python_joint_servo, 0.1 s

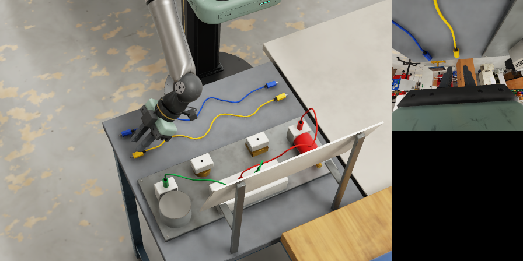R joints 62 59 51 78 86 -68 -77, 562 -494 63, 2 -68 -73, 100 3 0, 26. Torso joints 476. Camera 1526 -732 1566, -52 22 -83, 40 92 0
arm.servo_j([1.085, 1.024, 0.890, 1.366, 1.498, -1.179, -1.347])
arm.gripper.move(0.026)
torso.move(0.476)

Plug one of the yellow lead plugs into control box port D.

arm.servo_j([1.081, 1.043, 0.873, 1.378, 1.474, -1.158, -1.322])
